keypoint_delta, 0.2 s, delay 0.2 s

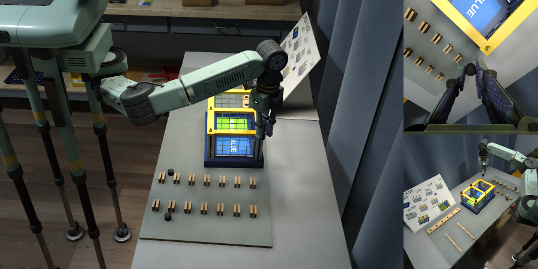R 182 757 966, 0 100 -1, 76 0 65, 18. Base. Camera 1767, 0 62 78, 100 0 0

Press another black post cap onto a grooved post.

R502493545508499508492499495
